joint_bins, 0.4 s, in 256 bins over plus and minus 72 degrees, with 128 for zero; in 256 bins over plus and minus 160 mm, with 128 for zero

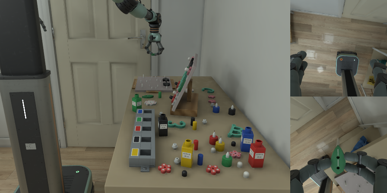R joints 20 44 46 42 -77 93, 435 -628 124, 0 0 -100, -54 -84 0, 22, tips 0 -22 129, 12 17 131, -12 18 131. L joints 35 -7 80 -6 -115 91, 579 187 286, 0 0 -100, 0 -100 0, 126, tips 0 75 145, 12 -74 147, -12 -74 147. Torso joints 930. Base. Camera -1229 -492 420, 94 -4 -33, -5 -100 0

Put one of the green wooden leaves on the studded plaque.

92 140 159 148 135 197 16 128 128 128 128 128 128 128 128 128 128 128 128 128 128 128 255 128 128 128 128 128 128 128 128 128 128 128 128 128
